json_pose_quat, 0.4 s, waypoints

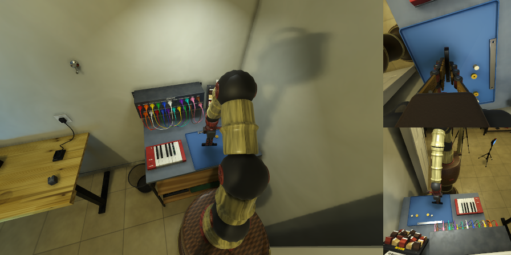R 458 -277 105, 0 0 -100, 86 -51 0, 10. Base. Camera 41 145 963, 54 -35 -76, -55 -84 0
{"arm": {"position": [0.458, -0.277, 0.105], "rotation": [0.001, 0.869, 0.495, -0.002], "gripper": 0.010}, "base": [0.000, 0.000, 0.000]}

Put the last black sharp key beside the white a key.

{"arm": {"position": [0.505, -0.188, 0.115], "rotation": [-0.001, 0.638, 0.770, 0.002], "gripper": 0.009}, "base": [0.000, -0.001, 0.000]}
